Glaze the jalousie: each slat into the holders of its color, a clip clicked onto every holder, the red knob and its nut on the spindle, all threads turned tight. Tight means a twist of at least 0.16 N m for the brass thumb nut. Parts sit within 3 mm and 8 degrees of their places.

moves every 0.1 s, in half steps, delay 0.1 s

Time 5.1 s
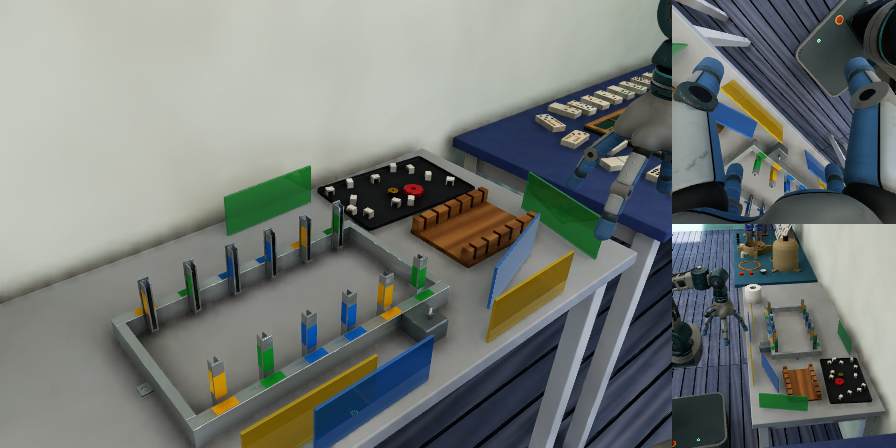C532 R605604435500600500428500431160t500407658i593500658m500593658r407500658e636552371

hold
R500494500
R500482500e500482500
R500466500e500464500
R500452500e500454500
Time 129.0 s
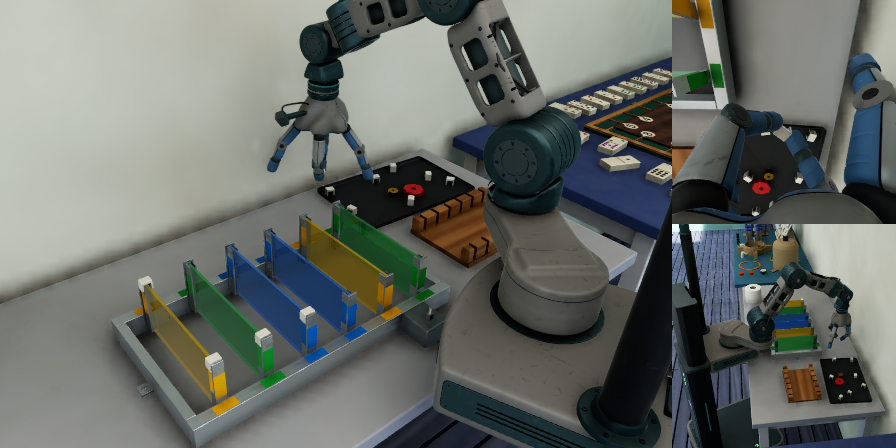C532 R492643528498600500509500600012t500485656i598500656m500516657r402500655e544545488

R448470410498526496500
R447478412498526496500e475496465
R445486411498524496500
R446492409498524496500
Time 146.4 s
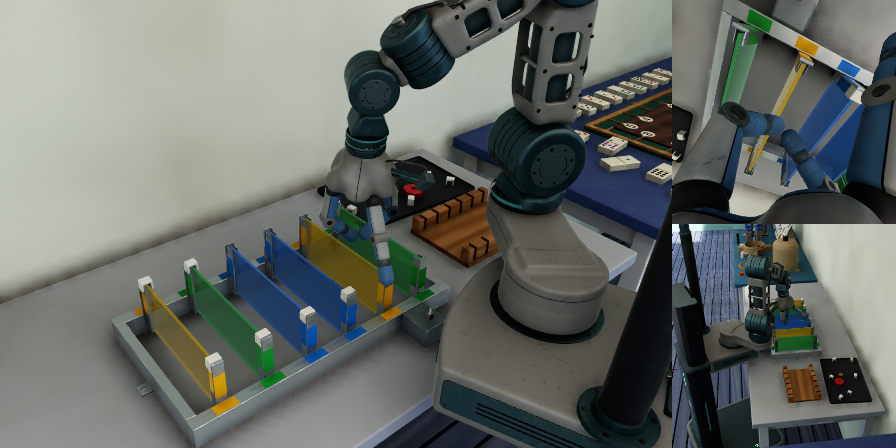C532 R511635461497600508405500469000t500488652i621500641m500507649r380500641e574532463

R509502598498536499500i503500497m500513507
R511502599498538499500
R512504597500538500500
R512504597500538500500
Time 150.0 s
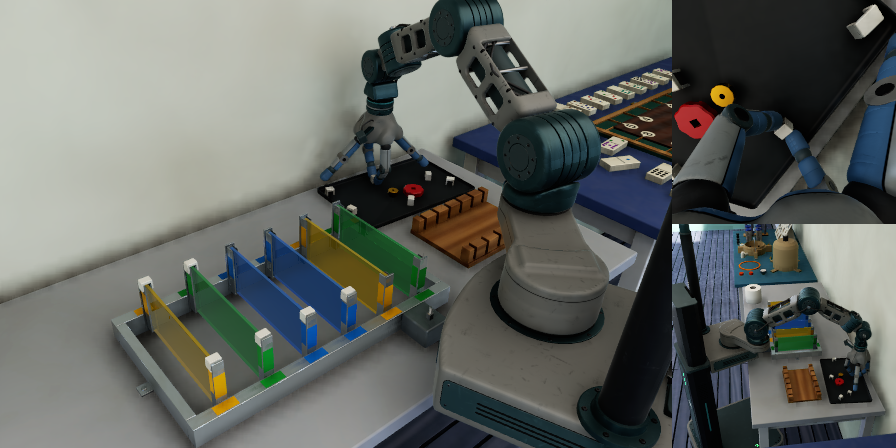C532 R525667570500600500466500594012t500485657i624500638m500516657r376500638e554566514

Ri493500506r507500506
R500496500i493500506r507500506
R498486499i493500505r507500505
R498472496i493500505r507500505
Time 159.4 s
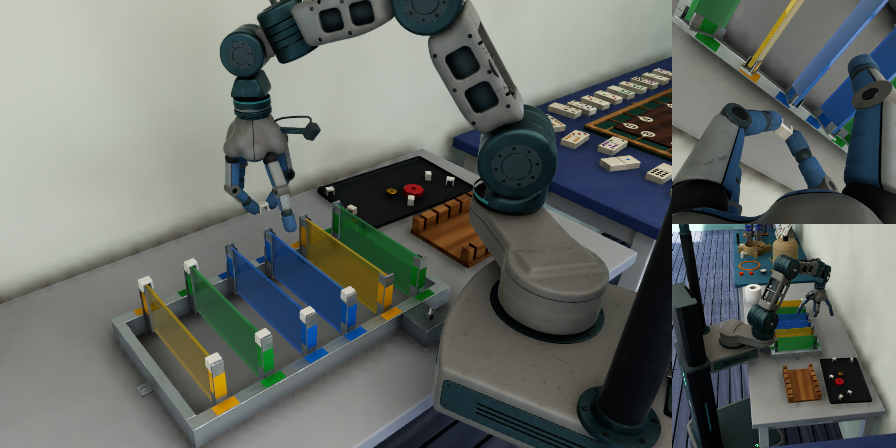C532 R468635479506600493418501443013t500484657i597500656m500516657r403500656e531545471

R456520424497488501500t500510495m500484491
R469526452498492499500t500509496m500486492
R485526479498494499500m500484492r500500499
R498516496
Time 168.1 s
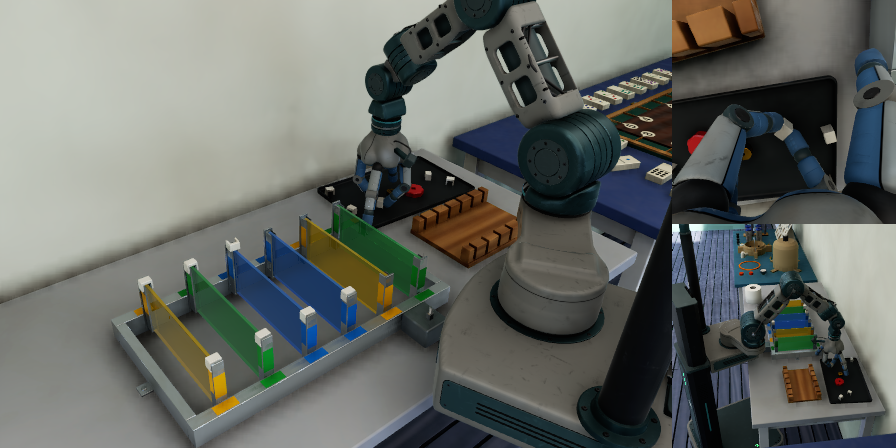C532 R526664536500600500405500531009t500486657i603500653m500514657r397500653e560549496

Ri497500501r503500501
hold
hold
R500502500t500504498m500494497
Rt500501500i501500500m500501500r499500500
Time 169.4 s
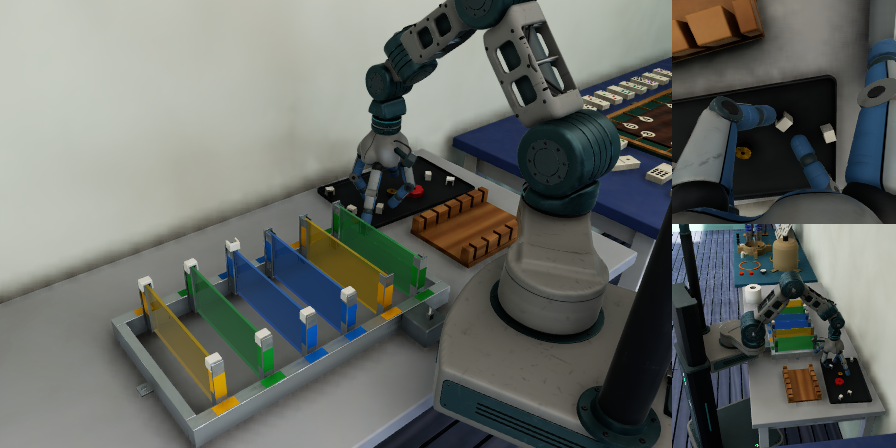C532 R526662536500600500405500531032t500474657i616500645m500525657r386500646e561548495

R500500500
hold
Rr499500499
R500498500500510500500
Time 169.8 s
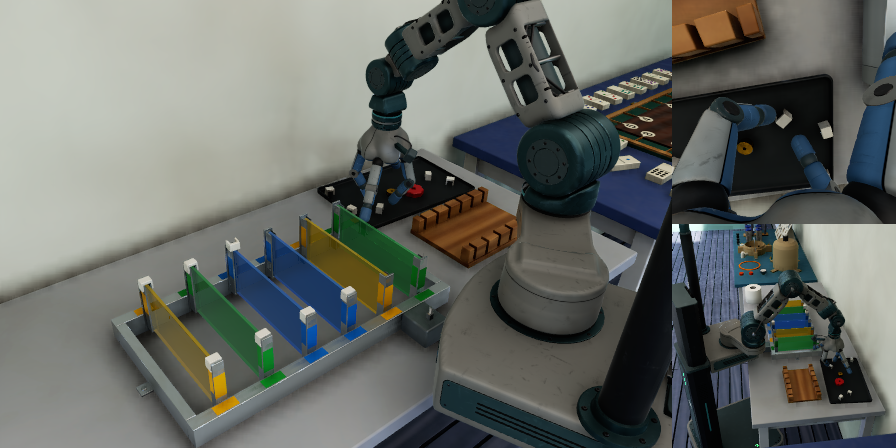C532 R526661536500600500405500531033t500474658i623500639m500526657r377500639e561548495

R500498500500522500500t500501499
R500498500500530500500t500505498m500495498
R500498500500534500500t500502500m500498501
R500498500500534500500t500504499i499500500m500494498
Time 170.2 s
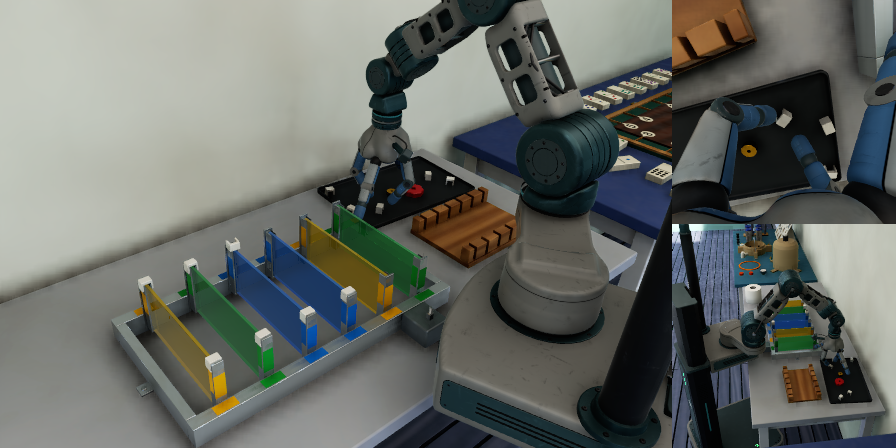C532 R526660536500600500410500544030t500476657i624500639m500525657r377500639e561547495

R500498500500534500500t500508496i496500503m500487494r504500503
R500498500500536500500t500498501i501500499m500501501r499500499
R500498500500536500500t500496502
R500498500500536500500
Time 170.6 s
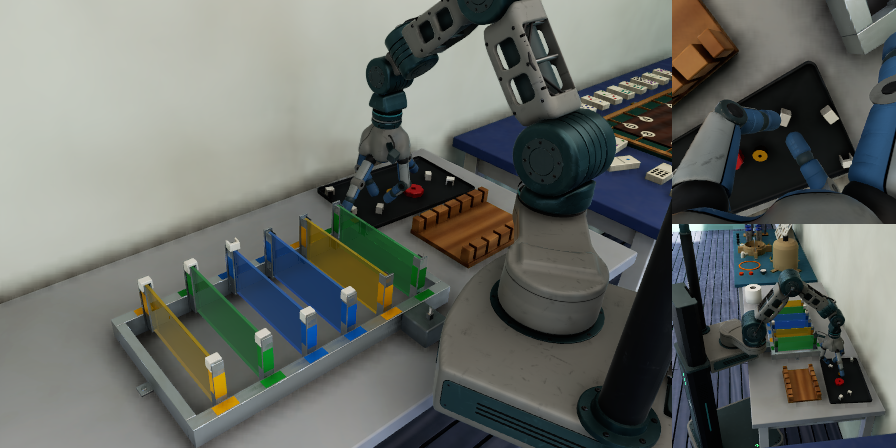C532 R526660536500600500425500566016t500482655i622500640m500516654r378500640e561547495

R500498500500536500500r499500499e503502499
R500500500500536500500
R500502500500534500500
R498502499500534500500
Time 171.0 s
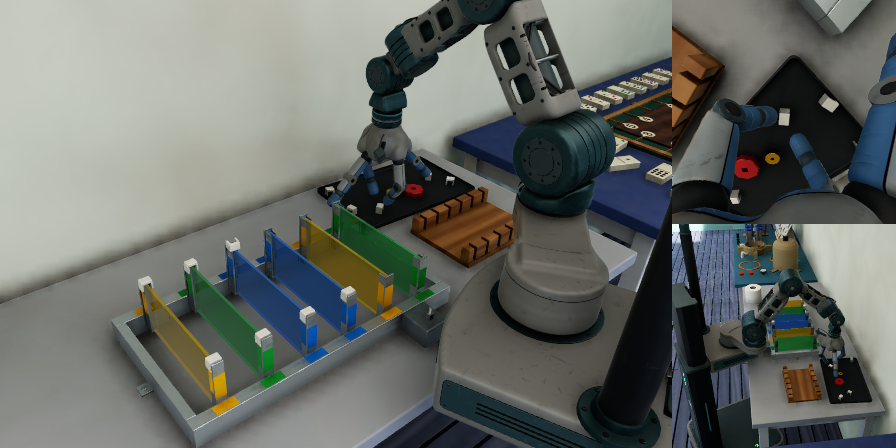C532 R526660536500600500445500584028t500476658i624500638m500523658r376500638e561547494

R500502500500536500500
R502500501500536500500
R500502500500536500500
R498502499500534500500
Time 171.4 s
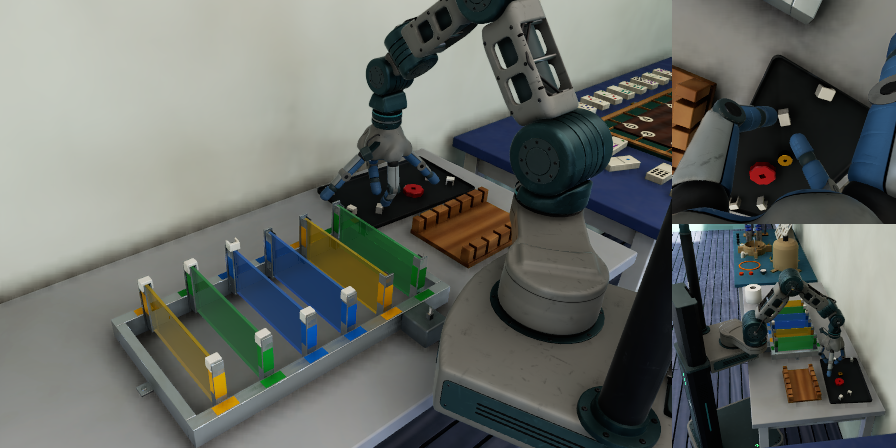C532 R526660536500600500469500595028t500476658i624500638m500523658r376500638e560546495

R500500500500534500500
R502498501500532500500
R500498500500526500500
R498500499500514500500
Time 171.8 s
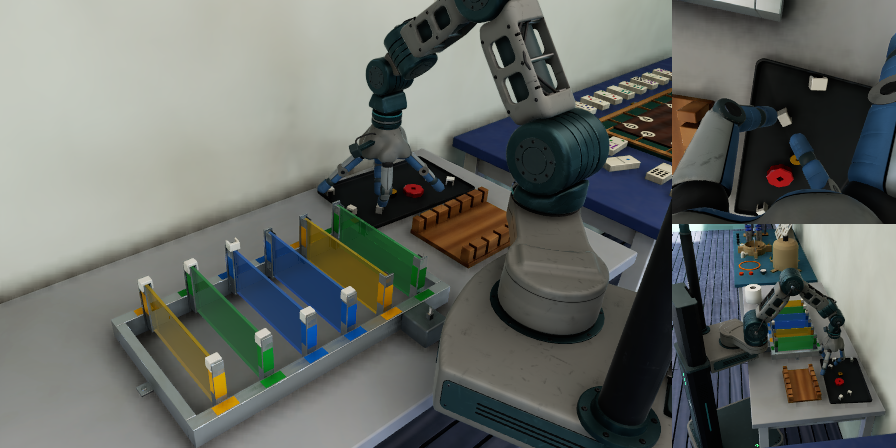C532 R526660536500600500494500600028t500476658i624500638m500523658r376500638e559546495

hold
hold
hold
R499506502500496500500
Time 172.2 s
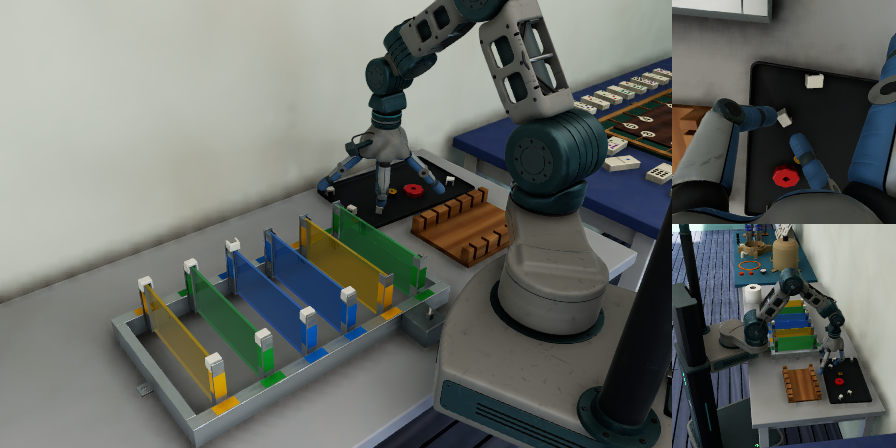C532 R526660536500600500500500600028t500476658i624500638m500523658r376500638e559546495

R501514503500492500500
R501522503
R500524500500496500500t500505500m500495500
R498524499
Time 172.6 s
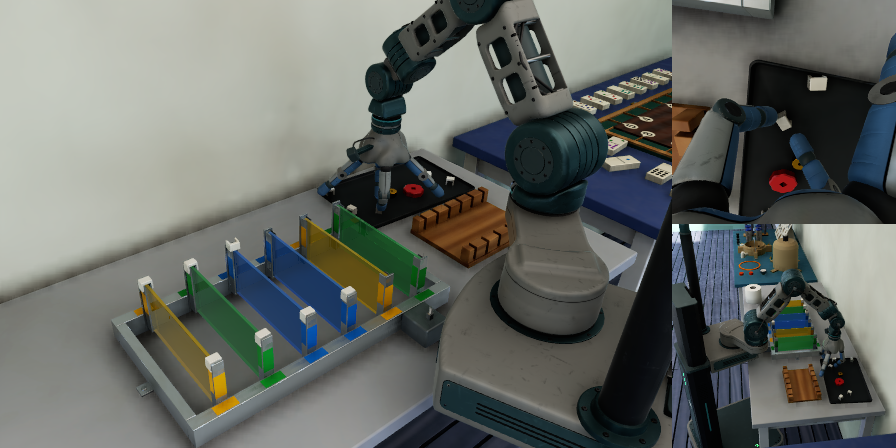C532 R526664536500600500496500600028t500476658i624500638m500523658r376500638e558547496

R500520500t500505500m500494500
Rt500505500m500494500
Rt500505497i499500501m500492496
Rt500516491i494500505m500475485r505500504
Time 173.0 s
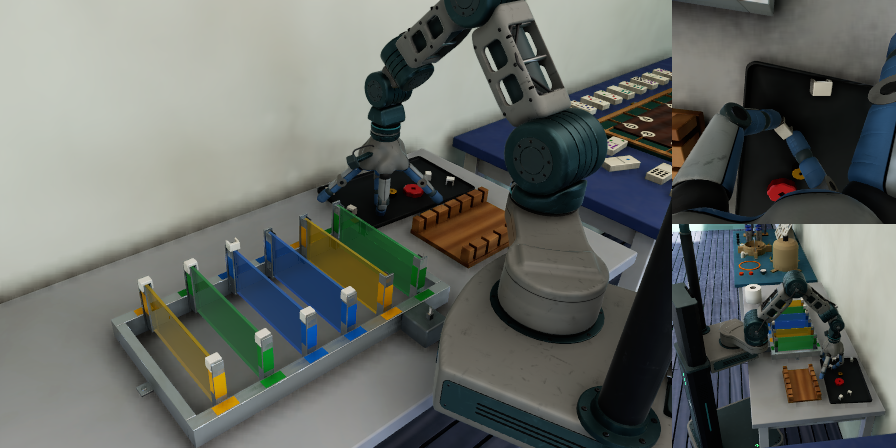C532 R526667537500600500496500600016t500482658i624500638m500517658r376500638e557549498

R500498500t500525484i493500506m500463473r507500506
R500484500t500523486i493500506m500466476
R497468498500502500500i493500505m500466475r507500505
R488450485498510499500i493500505r507500505
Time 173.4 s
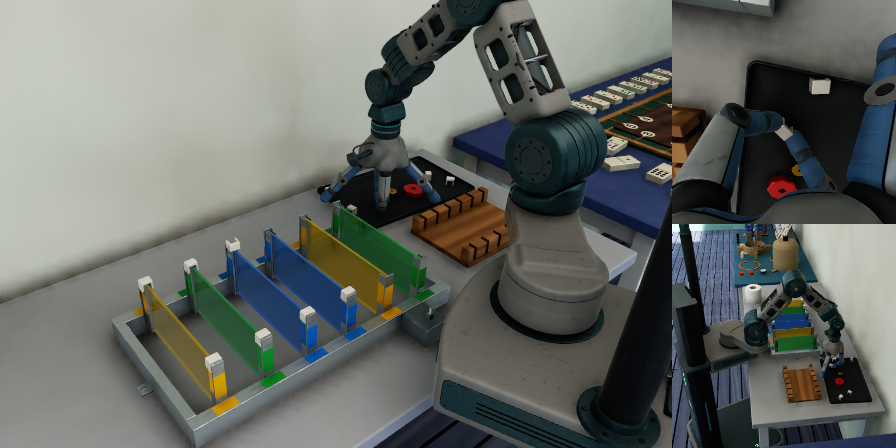C532 R526665537500600500496500600012t500485656i618500644m500515657r382500643e557548497

R476438471499518497500i493500505r507500505e509474463
R462432452500524496500i493500505m500465474r507500505
R450430440500530496500t500522486i493500505r507500505
R441434432498532496500i493500504r507500504
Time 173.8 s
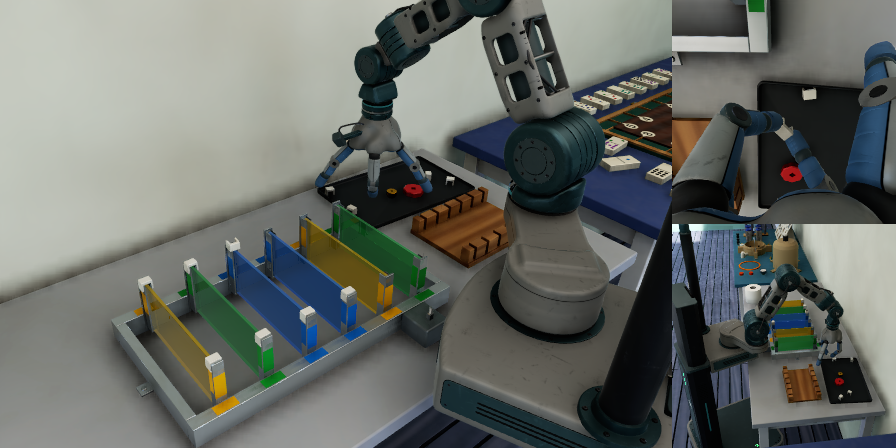C532 R520651529502600500510500599012t500485656i609500650m500515657r390500649e559543490

R439440428498530496500i493500504r507500504
R440446426498530496500m500464473r507500504
R439452424498530496500i495500503r507500504
R434468421498532496500
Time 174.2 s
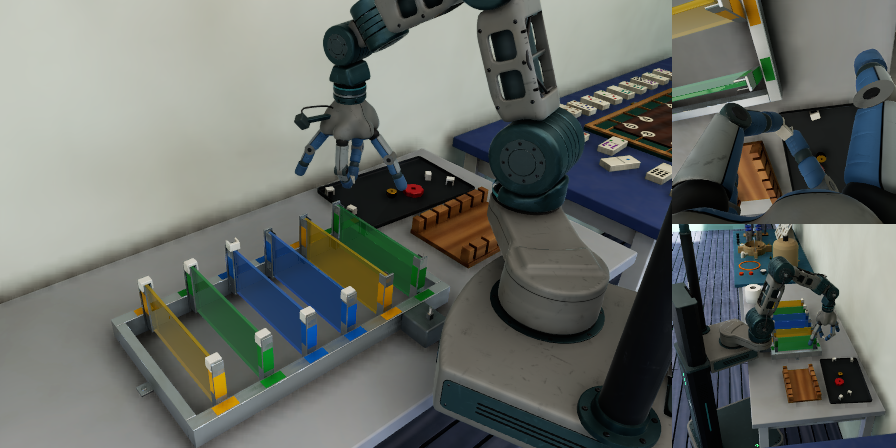C532 R507639514504600499533500594011t500485656i602500654m500515657r399500654e556538480

R431482418498532496500
R429492415496532495500
R429496415498532496500e453508480
R430502416497530498500
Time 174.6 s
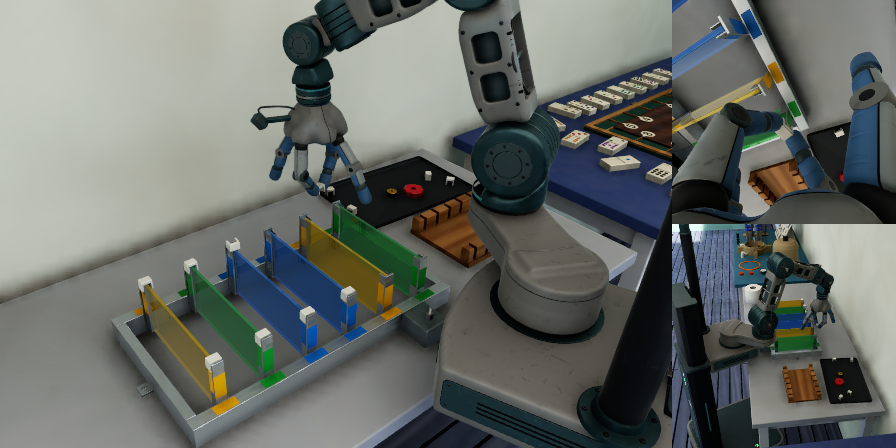C532 R492635496507600496554500584011t500485656i599500656m500515657r402500656e548537473

R432506417497530498500
R435514423497530498500
R443522433497528498500
R466526457498520499500
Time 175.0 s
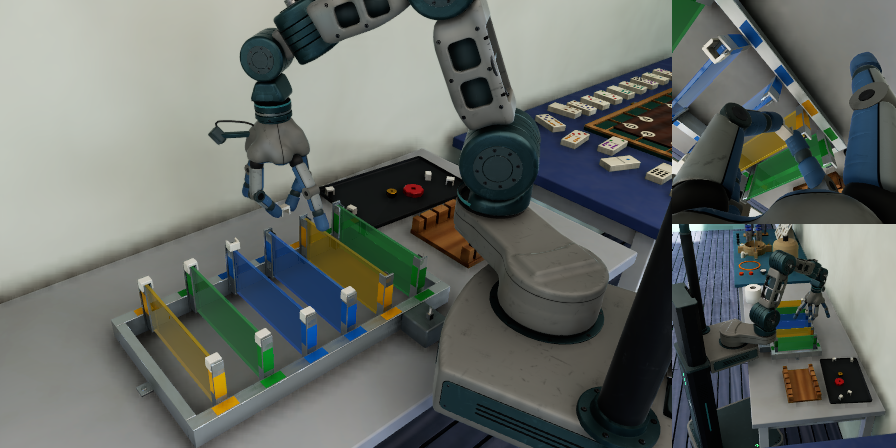C532 R478637479508599493571500570011t500485656i599500656m500515657r402500656e536539469

R484526480497512501500
R496516495
hold
R500500500500500500500
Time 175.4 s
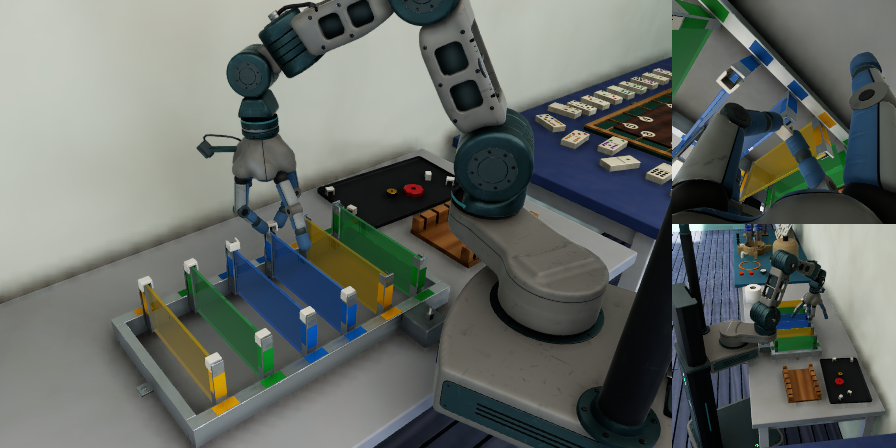C532 R474641475507599491577500564011t500485656i599500656m500515657r402500656e530540468

hold
hold
R499502502500498500500
R499506502500496500500
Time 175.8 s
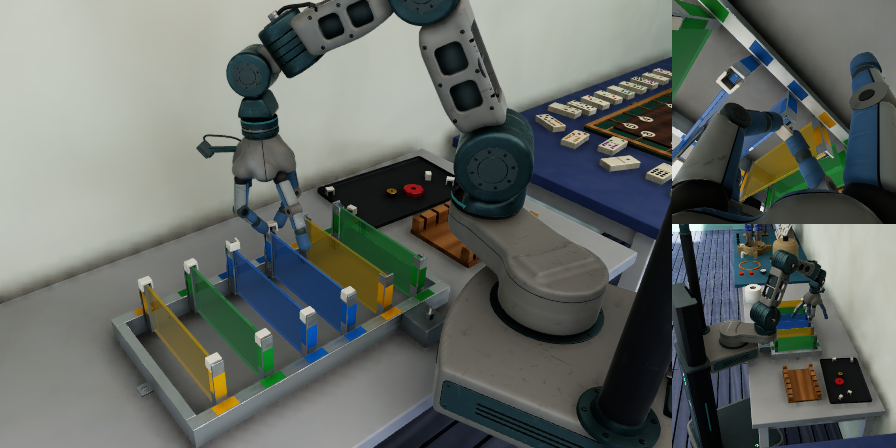C532 R474641475507599491577500564011t500485656i599500656m500515657r402500656e530540468

R499508502
R500508500i500500499m500463472
R500508500
R500510500
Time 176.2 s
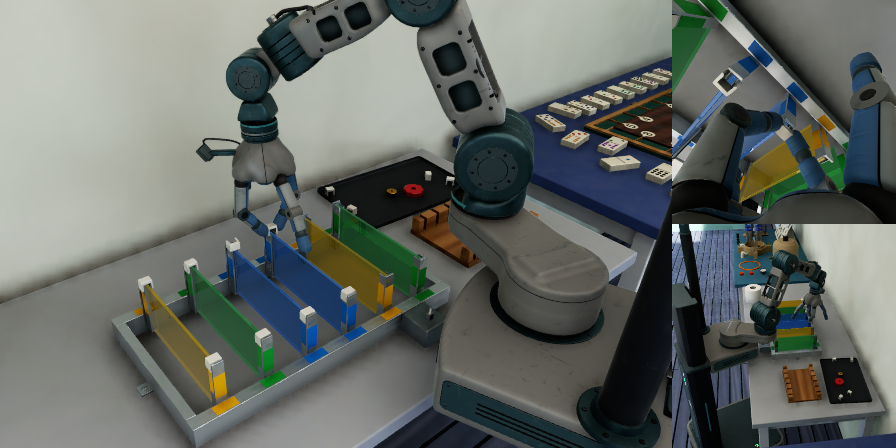C532 R474643475508599491576500566011t500485656i599500655m500515657r402500656e529541468

R500510500i498500501
R500510500
R500510500
R500510500
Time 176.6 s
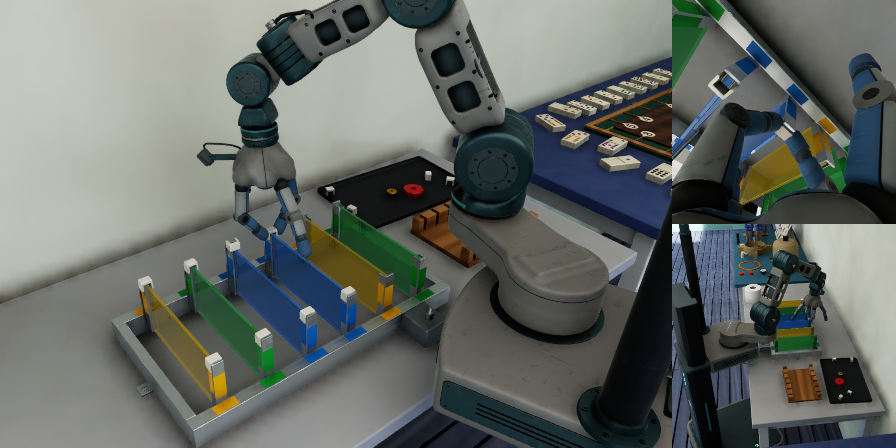C532 R474645475507599491576500566011t500485656i597500656m500515657r402500656e528541468

R500510500
R500512500
R500514500t500523486m500463471
R499500502t500524485m500462470
R500500500m500462469
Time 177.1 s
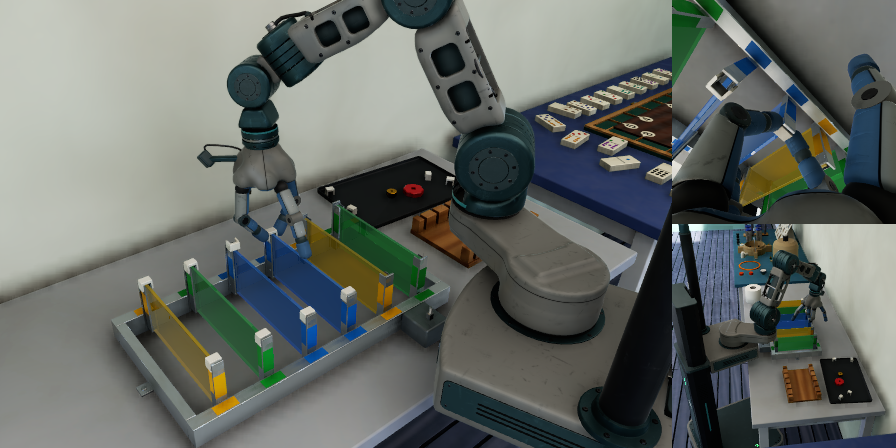C532 R474646475507599491576500566011t500485656i597500656m500515656r402500656e528542468

Rt500525484
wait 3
Rt500522486m500465473
R498502499502500501500t500511495m500482490
Rt500499500m500501500
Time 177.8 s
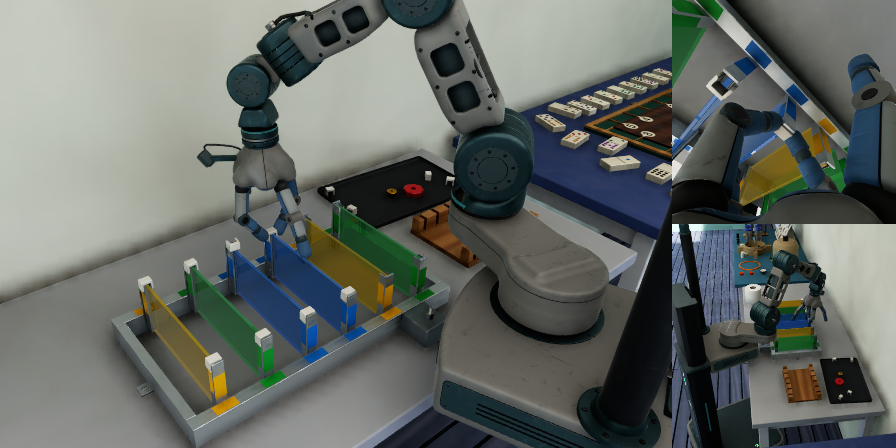C532 R474645475507599491576500565011t500484656i597500656m500515656r402500656e528541468

R499496497t500497500m500503500
R500478500t500496500m500504500
R500460500t500492500i510500495m500507500r490500495
R496458495500502500500t500493501i517500490m500508500r485500491
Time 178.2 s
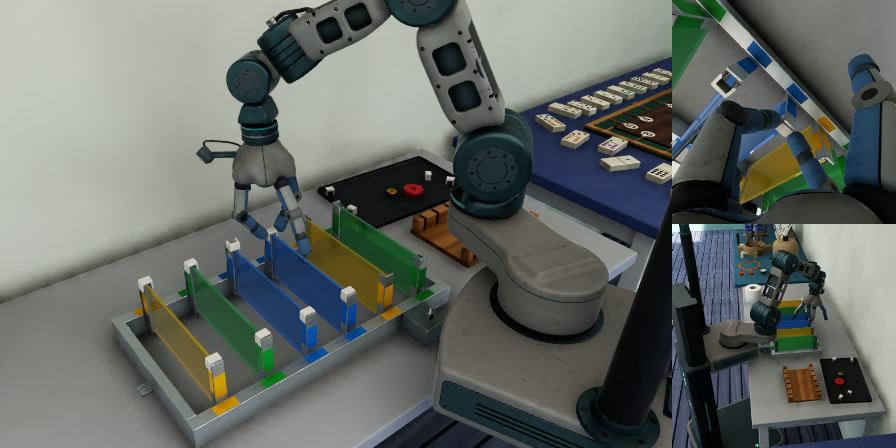C532 R474642475507599492576500565019t500481656i597500656m500519657r402500656e529541468

R489468488502504501500t500498501i521500487m500503501r485500491
R471472475503506502500t500501501i516500489r488500492
R457472459505508503500i511500491r489500491
R447486450507510504500i507500494
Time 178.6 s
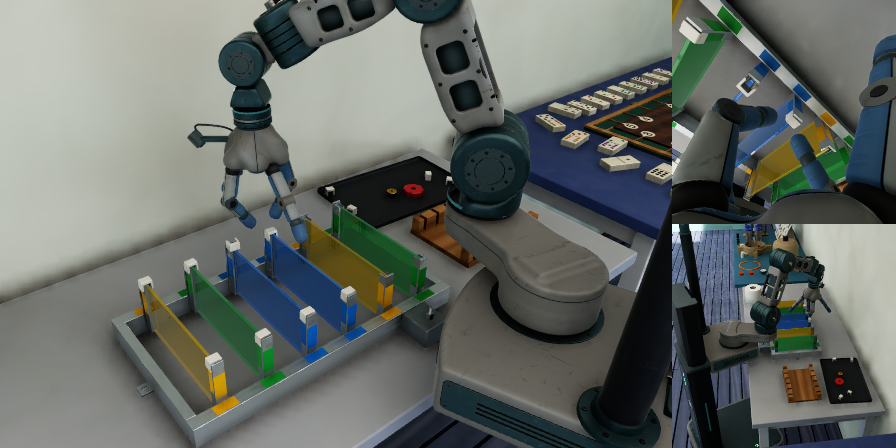C532 R470635472505600493578500563028t500477657i618500643m500524657r385500646e531539465

R447504450507510504500r494500495
R461516464505508503500t500499500r495500496
R481518481503506502500
R493512493i501500499
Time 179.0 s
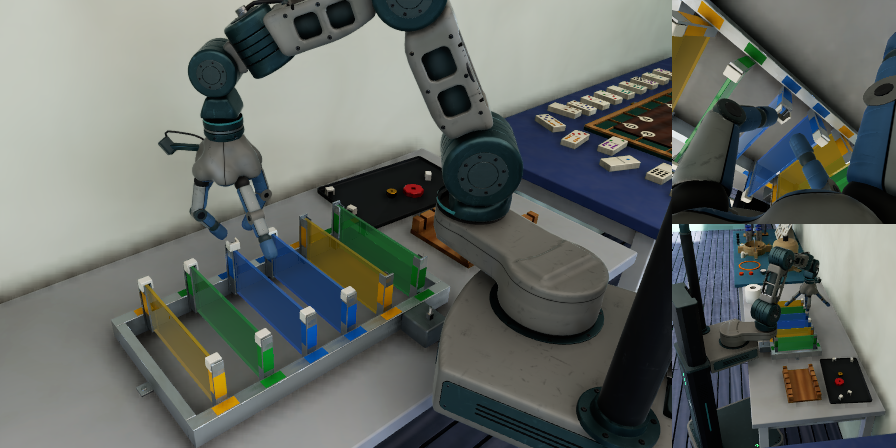C532 R460636463503600498582499558027t500477657i623500639m500523657r378500640e524540459

hold
hold
hold
R501510503
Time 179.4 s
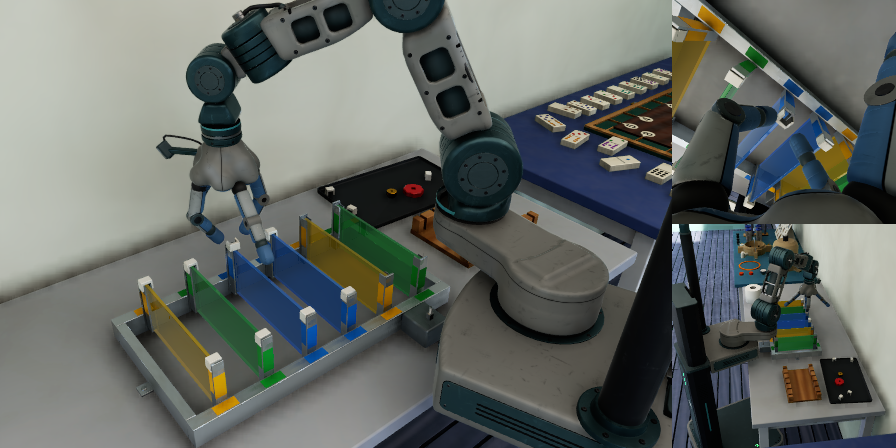C532 R460637462502600498582499557028t500476657i624500638m500523657r376500639e523540459

R500522504497500501500t500506500m500495500
R501528503t500510500
R502526501t500505500m500495500
R500516500t500505500m500495500
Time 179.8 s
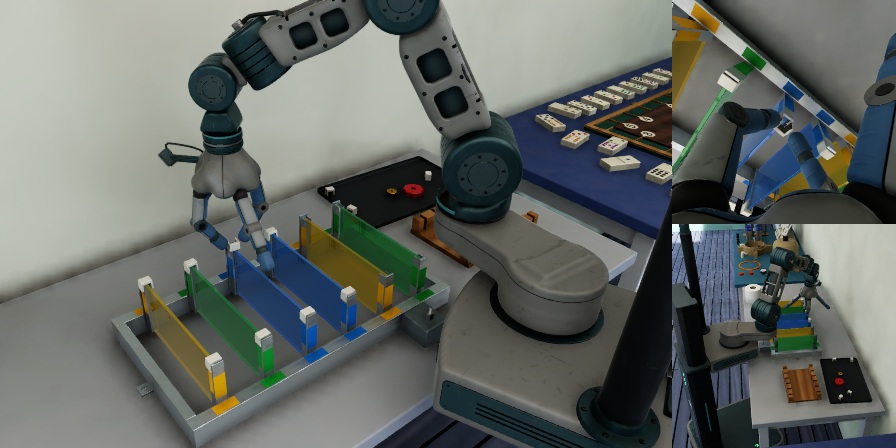C532 R460642463502600497582500557017t500483658i624500638m500519658r376500638e522541460

Rt500501499m500498499
Rt500506497i499500501m500492496r501500501
Rt500510495i495500504m500486492r504500504
R500496500497498498500t500512494i493500506m500482490r507500506
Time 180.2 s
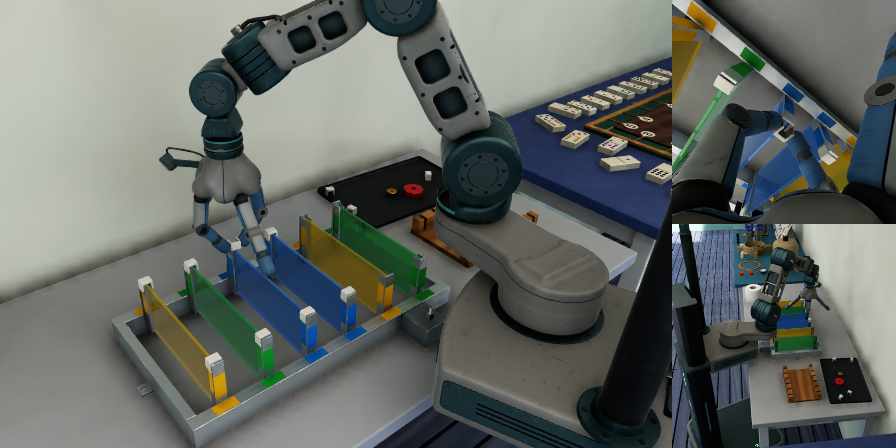C532 R460643463502600497582500557014t500484657i624500639m500518657r377500639e521542460

R499492502493498496500i493500506r507500506
R498494503488500493500i493500505r507500506
R499498502486500489500i493500505r507500505
R499498502484500488500i493500505r506500505
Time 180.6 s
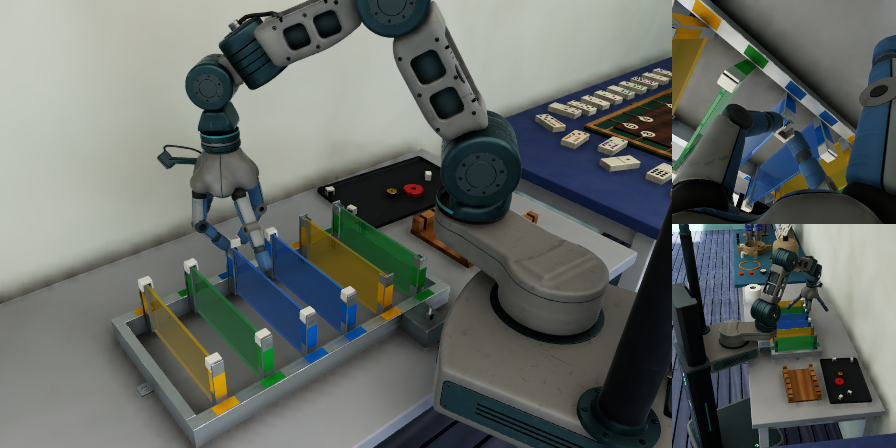C532 R459642463506599491582500557013t500485657i615500646m500517657r385500646e519543461

R499498502483500489500i493500505r505500504
R499498502483500489500i493500505r506500504
R499500502484500488500i493500504r502500501
R498500503484500488500
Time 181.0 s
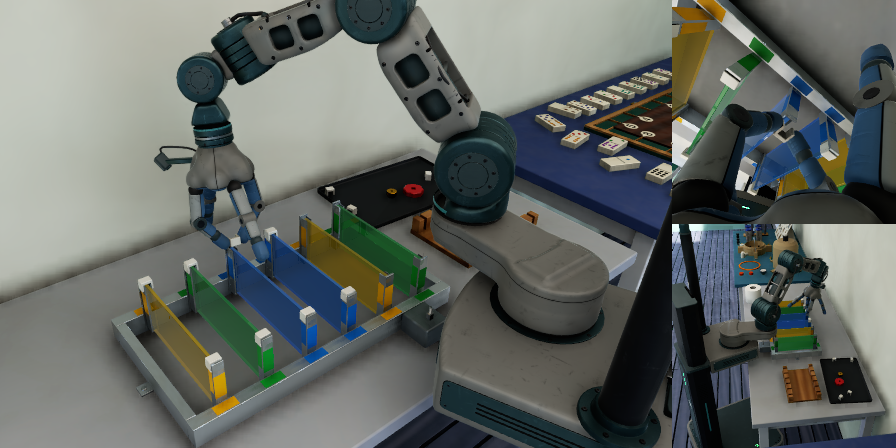C532 R459641463514597479582500557013t500485657i607500652m500517657r392500651e514546466

R498500503483500489500i498500501r502500501
R498500503483502489500i497500501r504500502
R499500502484500488500i497500502r505500503
hold
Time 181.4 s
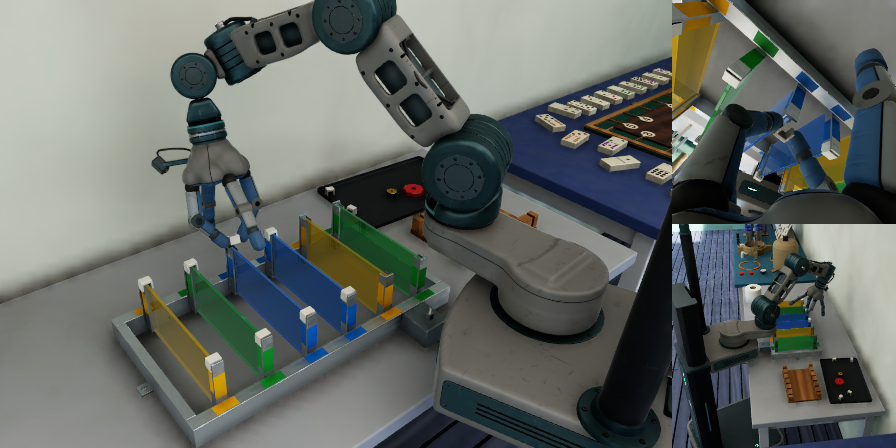C532 R459641463522592468582501557013t500485657i602500654m500517657r394500652e507551470

R500502500497500498500i497500501r505500502
Ri499500500r503500501
hold
Ri498500501r504500502
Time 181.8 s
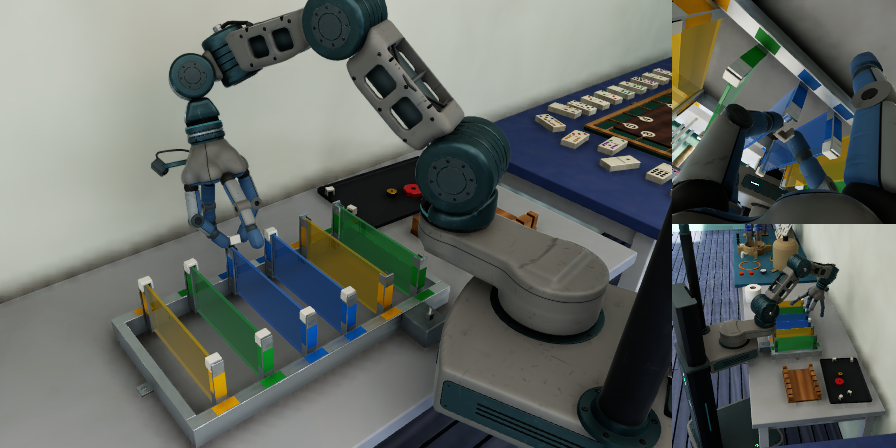C532 R459641463524591465582500557013t500485657i599500655m500517657r399500654e503554472

R499502497500492500500e492498490
R499502494500486500500e487498483
R499506494501488498500
R501508498
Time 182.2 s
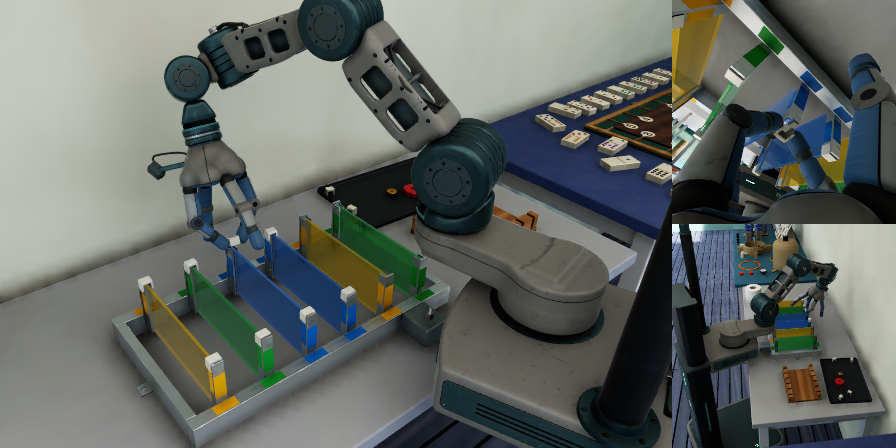C532 R459642462526591467578501562013t500485657i598500656m500517657r402500656e502554470

R501506503500500500500e497496493
R500506500e498494492
R499506497
R500506500
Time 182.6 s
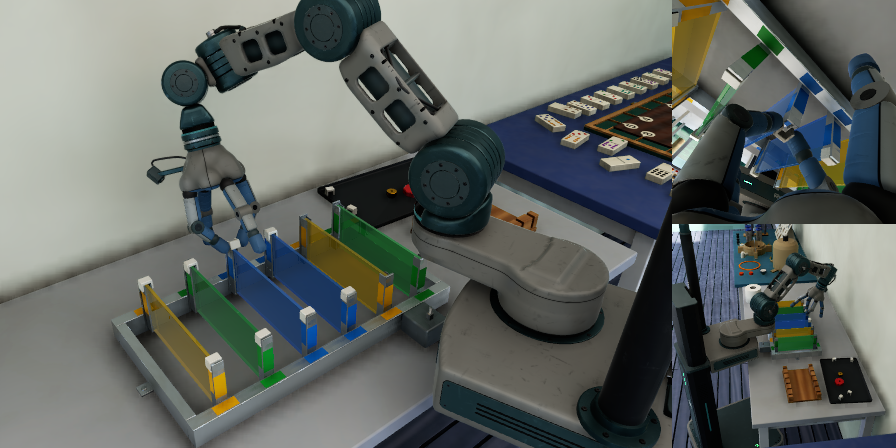C532 R459643462527590467578500563013t500485657i597500656m500517657r403500656e501554469

R499504502
R500504500
R500502500
hold
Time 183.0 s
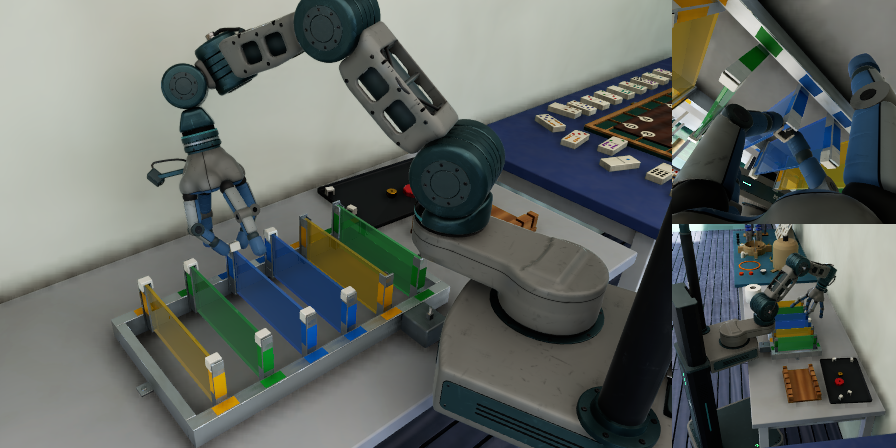C532 R459644462527591467578500563013t500485657i597500656m500517657r403500656e501554469

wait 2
R500500500
R500502500
R500504500
R500504500
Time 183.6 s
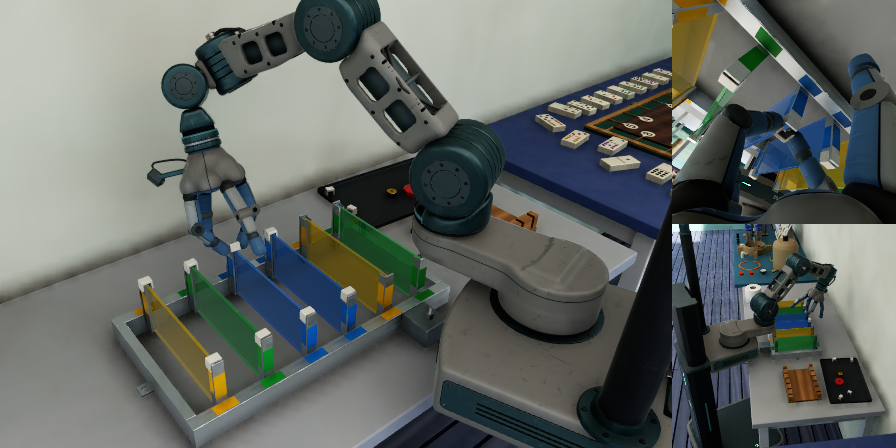C532 R459644462527591467578500563013t500485657i597500656m500517657r403500656e501554469

R500506500
R500506500
R500506500
R500508500
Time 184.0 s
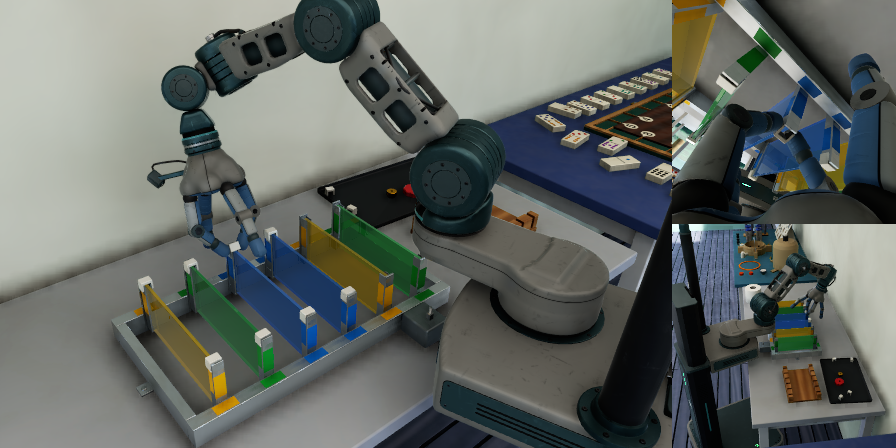C532 R459645463526591467578500563012t500485657i597500656m500517657r403500656e501554469

hold
R498508499
R500498500
hold
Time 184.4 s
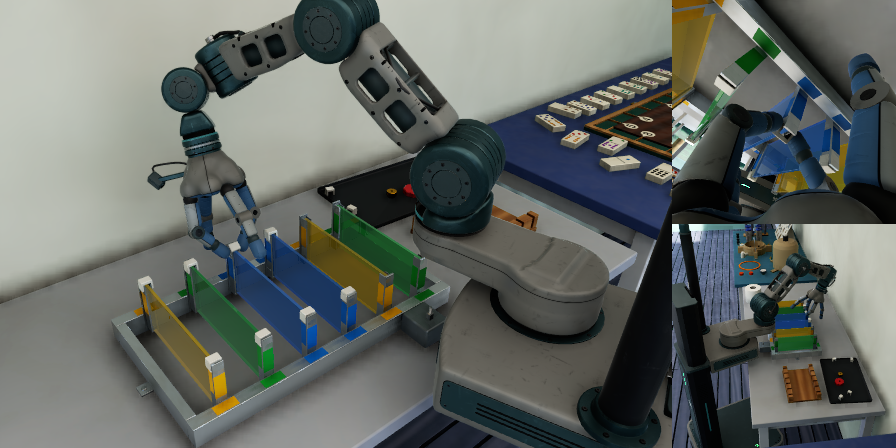C532 R459646463527591467578500563012t500485657i597500656m500517657r403500656e501555469

R500498500
hold
hold
hold
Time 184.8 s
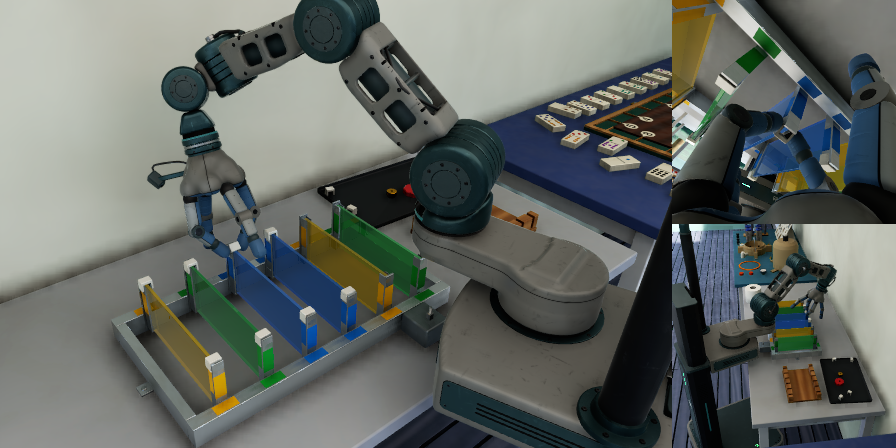C532 R459645463527591467578500563013t500485657i597500656m500517657r403500656e501554469

Rt500505498m500491496
Rt500501500m500500499
Rt500498500m500502500
Rt500496500m500504500
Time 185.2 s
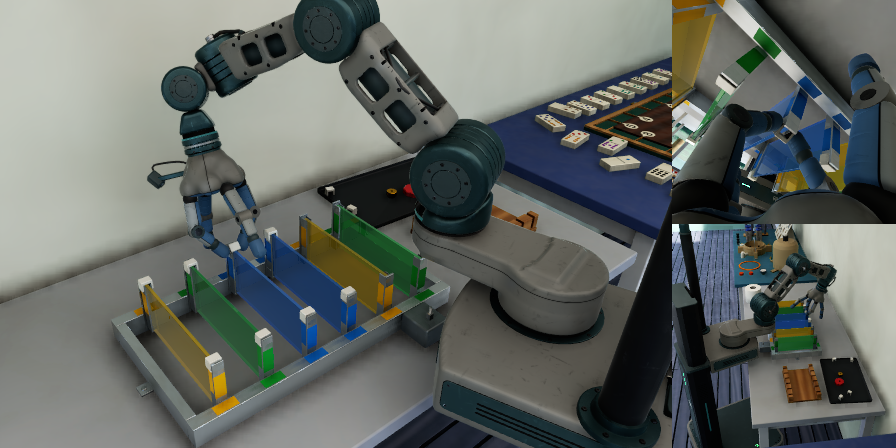C532 R459645463527591467578500563014t500485657i597500656m500518657r403500656e501554469

Rt500491500i508500496m500507500r492500496
Rt500491500i515500491m500508500r485500491
Ri515500491m500504500r483500490
Ri514500490r484500489
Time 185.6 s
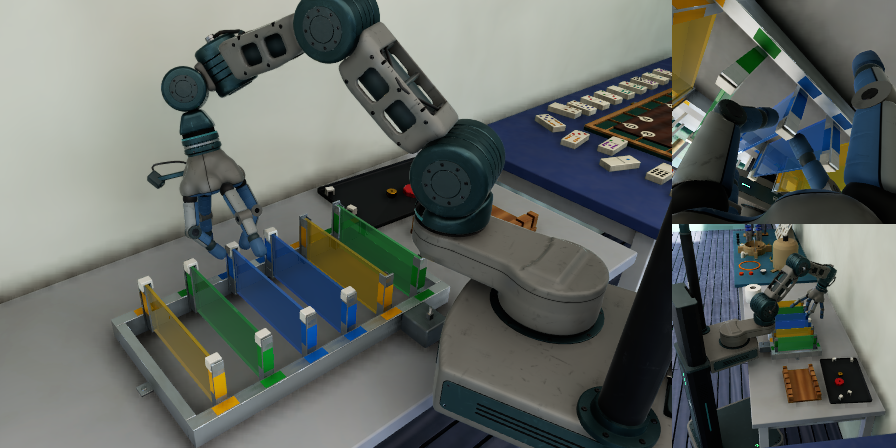C532 R459645463527591467578500563029t500477657i604500653m500524657r396500653e501554469

Ri513500490r488500491
Ri510500492r491500492
Ri507500495r494500495
Ri504500497
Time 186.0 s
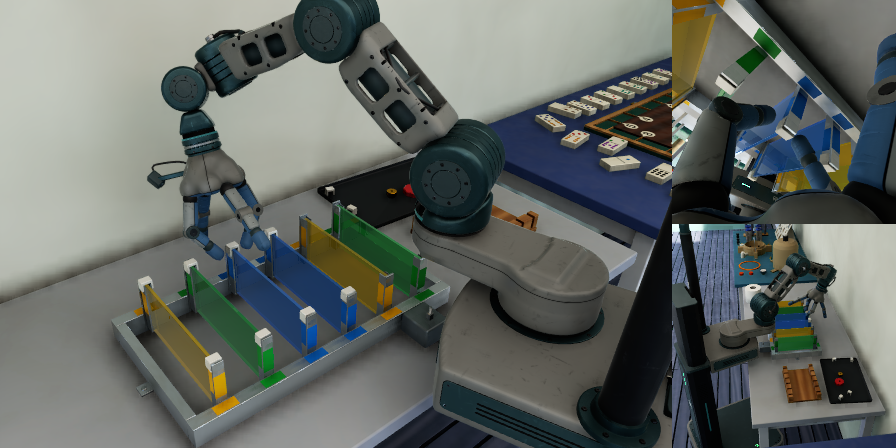C532 R459645463527591467578500563033t500474657i620500641m500526657r380500641e501554469

R501500498505498503500
R502498497511498509500i501500499r499500499
R502496497515498514500
R502498497516500515500
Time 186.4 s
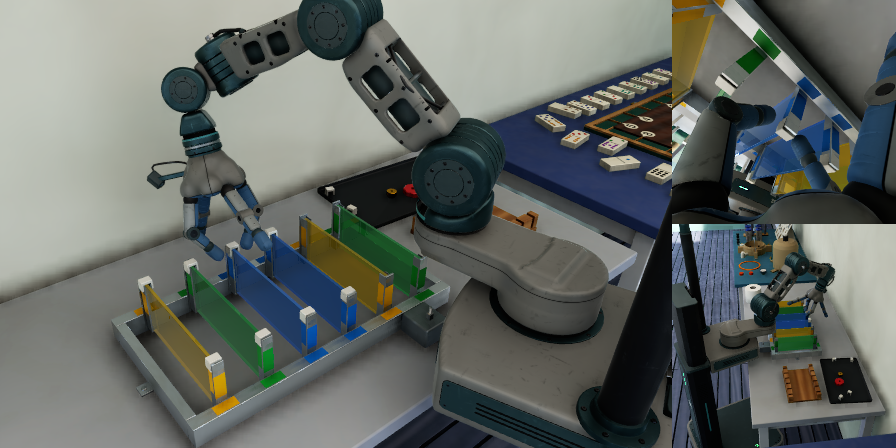C532 R459645462524592470577500563033t500474657i624500638m500526657r376500638e503552467

R502498497518500513500
R502498497518498513500
R504498498518498513500
R504498498518498513500
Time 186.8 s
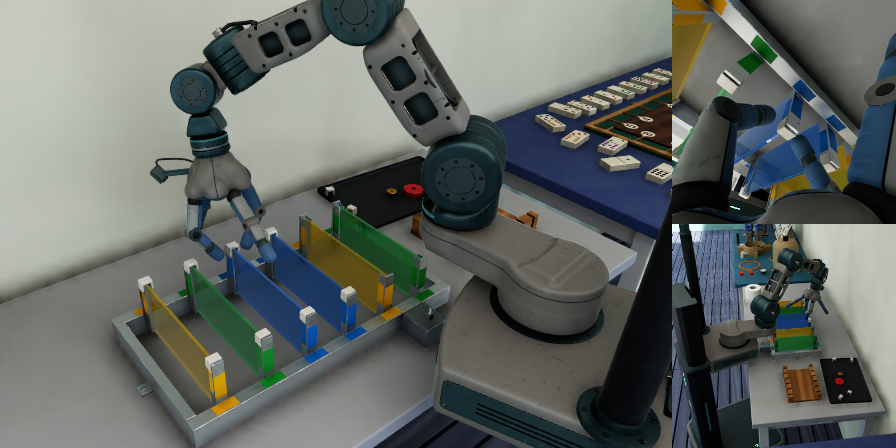C532 R459645462515597482577500564033t500474657i624500638m500526657r376500638e510545462

R502498497514498511500
hold
hold
hold
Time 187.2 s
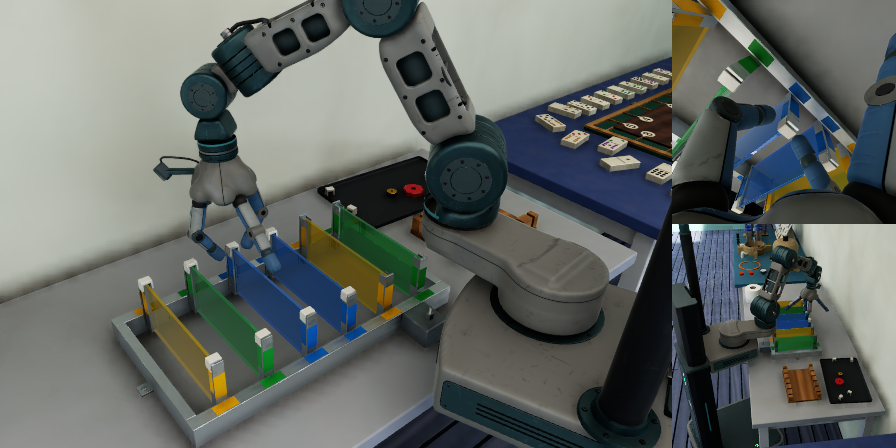C532 R460645462507599492576500565033t500474657i624500638m500526657r376500638e515542458

R500488500504500505500
R501476498509500508500
R503468499511500509500
R501472498511500509500t500505500m500495500
